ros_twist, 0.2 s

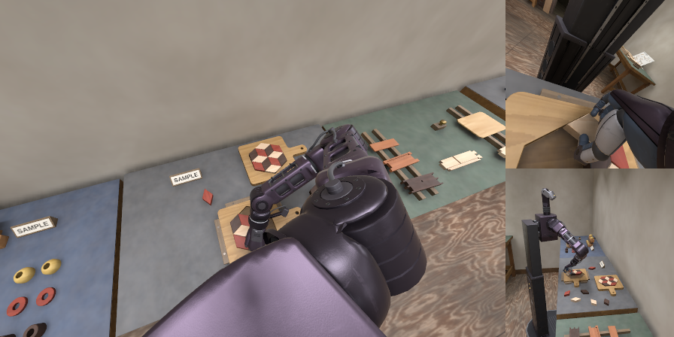R 170 -138 31, -4 -3 -100, -63 78 0, 22, tips 14 15 91, 14 61 92, 5 38 53, -9 36 47, -18 35 43. Base. Head -40 57. Camera 103 -48 704, 41 -34 -84, -64 -77 0

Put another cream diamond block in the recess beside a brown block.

twist: {linear: {x: 0.000, y: 0.001, z: -0.014}, angular: {x: 0.00, y: 0.00, z: 0.00}}
gripper: {position: 0.006}
thumb: {thumb_x: 0.000, thumb_y: 0.000, thumb_z: 0.000}
index: {index_x: 0.000, index_y: 0.000, index_z: 0.000}
middle: {middle_x: 0.000, middle_y: 0.000, middle_z: 0.000}
ring: {ring_x: 0.000, ring_y: 0.000, ring_z: 0.000}
little: {little_x: 0.000, little_y: 0.000, little_z: 0.000}
cmd_vel: {linear: {x: 0.000, y: 0.000}, angular: {z: 0.00}}
head: {pan: 0.00, tilt: 0.00}
